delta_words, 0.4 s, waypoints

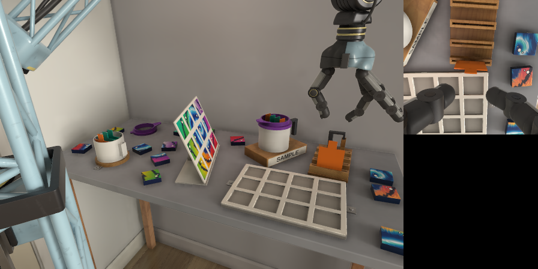R 344 227 651, 0 100 0, 87 0 -50, 36, tips 0 -31 175, 30 125 157, 0 29 178, -30 125 157. Base. Camera 420, -2 39 92, 100 5 0

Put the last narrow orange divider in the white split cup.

R down 54 near 1 tipnear 1 open 1t500501500i500500500m500499500r500500500 B500500500
